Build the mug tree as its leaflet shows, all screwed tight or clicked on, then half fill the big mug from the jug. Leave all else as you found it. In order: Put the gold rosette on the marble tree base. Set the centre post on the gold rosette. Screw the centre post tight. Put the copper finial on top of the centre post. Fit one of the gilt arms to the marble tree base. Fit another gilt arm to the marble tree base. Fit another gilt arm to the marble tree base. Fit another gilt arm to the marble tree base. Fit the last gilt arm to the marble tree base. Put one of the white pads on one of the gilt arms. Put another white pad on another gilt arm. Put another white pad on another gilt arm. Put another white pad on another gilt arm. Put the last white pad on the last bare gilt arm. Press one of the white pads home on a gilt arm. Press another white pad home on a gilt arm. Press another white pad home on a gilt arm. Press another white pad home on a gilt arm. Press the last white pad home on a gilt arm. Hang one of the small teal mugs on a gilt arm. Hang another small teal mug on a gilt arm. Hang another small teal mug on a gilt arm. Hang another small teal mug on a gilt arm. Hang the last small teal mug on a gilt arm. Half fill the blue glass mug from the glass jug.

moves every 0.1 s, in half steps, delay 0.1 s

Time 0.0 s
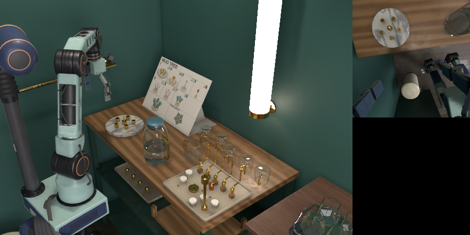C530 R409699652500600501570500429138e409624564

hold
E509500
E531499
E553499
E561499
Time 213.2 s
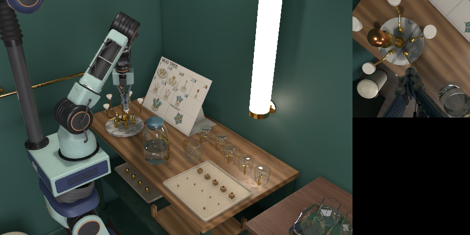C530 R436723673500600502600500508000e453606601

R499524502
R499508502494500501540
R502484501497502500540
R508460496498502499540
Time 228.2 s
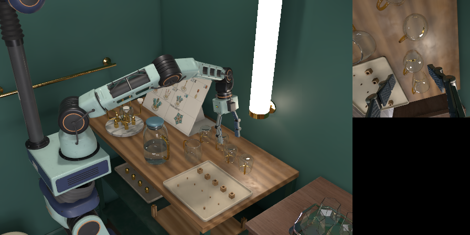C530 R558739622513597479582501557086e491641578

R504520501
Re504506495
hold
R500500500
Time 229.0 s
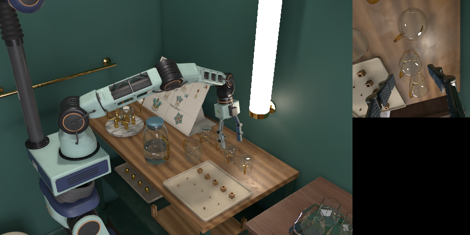C530 R559743622515597479582500557086e492643578

R502536504
R501544506
R499544504
R500536500
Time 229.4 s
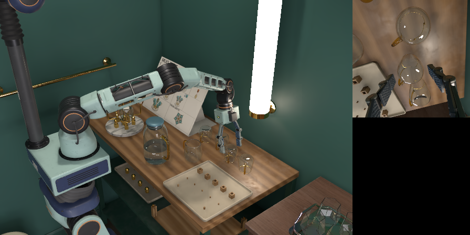C530 R559752623514597479582500557086e492649581

R501526498
R500514500
R500506500
R500502500
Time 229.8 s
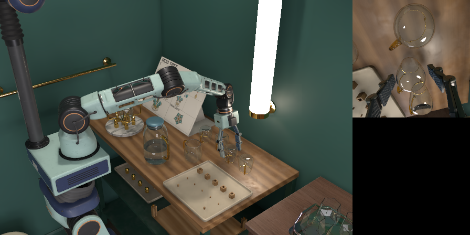C530 R559756623515597479582500557086e493651581

hold
R500500500500500500475
hold
hold
hold
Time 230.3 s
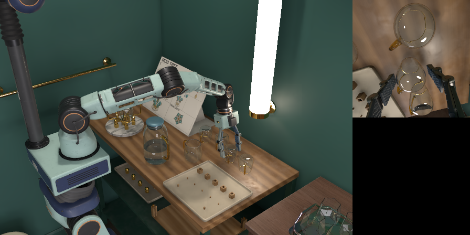C530 R559756623515597479582500557072e493651581

hold
R500500500500500500492
hold
hold
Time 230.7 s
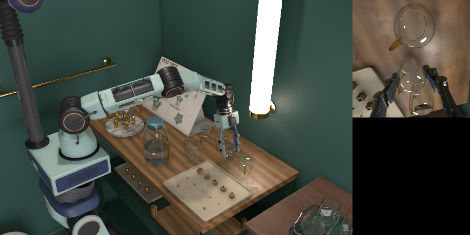C530 R559756623515597479582500557065e493651581

R500486500
R499470502
R491444506501504498500
R479424512503508500500
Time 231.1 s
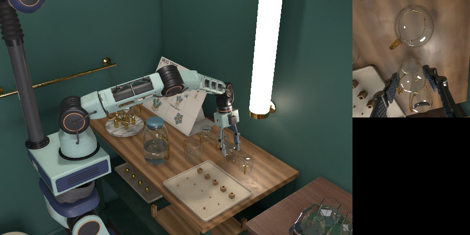C530 R559753623515597479582500557065e492649581

R460412523502514501500
R443414533502520501500e477442500
R425418544504528501500
R414420548504532501500
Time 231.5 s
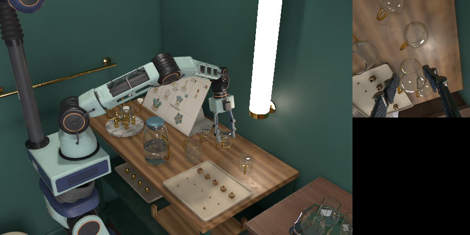C530 R551736628513597479587498549065e488635580

R405424557506534502500
R400430560506536502500
R397434561503538502500
R395438561503540502500e462460524
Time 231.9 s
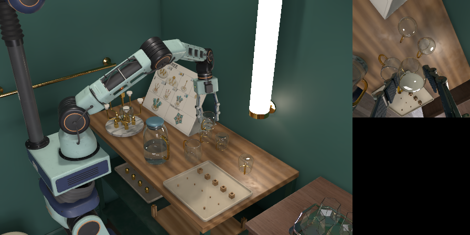C530 R528717640508598482598496522065e478619584

R393442563503540502500e463466523
R395444561503538502500e461468526
R393446563503540502500e458472529
R392448564503540502500e457476531
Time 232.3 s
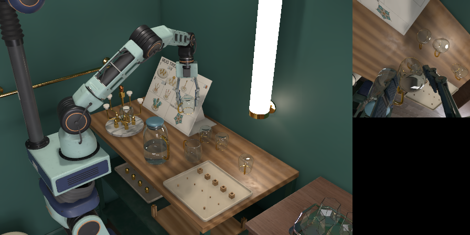C530 R505705654502599483600497492065e469611589

R391452563502540501500e458480533
R392454564500540503500e461486536
R391456566500540503500e460490537
R389460565500542503500e459494539
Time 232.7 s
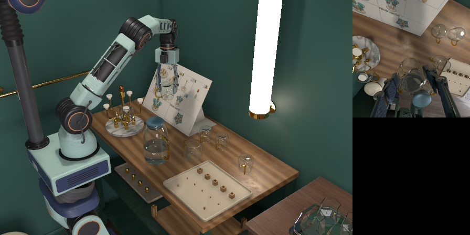C530 R484695666497599484594498466065e462608595

R388462566500542503500e460496540
R389464565500542503500e461502543
R388468566498542503500e458508546
R385472567498542503500e455512551
